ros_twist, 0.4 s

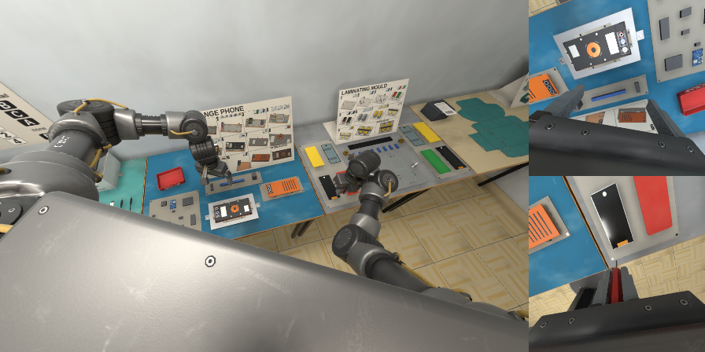R 532 -214 140, 0 0 -100, 36 -93 0, 16. L 435 311 169, 0 0 -100, 0 100 0, 110. Base. Camera 118 17 841, 49 13 -86, 26 -97 0

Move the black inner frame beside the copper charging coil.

right_twist: {linear: {x: 0.000, y: 0.002, z: -0.001}, angular: {x: 0.00, y: 0.00, z: 0.00}}
right_gripper: {position: 0.000}
left_twist: {linear: {x: -0.001, y: 0.002, z: -0.001}, angular: {x: 0.00, y: 0.00, z: 0.00}}
left_gripper: {position: 0.110}
cmd_vel: {linear: {x: 0.059, y: -0.003}, angular: {z: -0.288}}
